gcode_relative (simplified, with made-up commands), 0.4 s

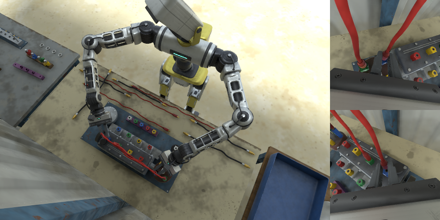R 607 -201 159, 60 51 -61, 65 -76 0, 14. L 652 130 153, 62 -42 -66, -57 -82 0, 14. Base. Camera 716 200 1176, -35 -16 -92, -43 90 1

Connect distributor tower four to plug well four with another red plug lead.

T1 G91 G1 X0.0 Y-0.1 Z-16.8 A0.3 B0.0 C0.0 S0.3
T2 G91 G1 X0.0 Y0.0 Z0.0 A0.0 B0.0 C0.0 S0.1
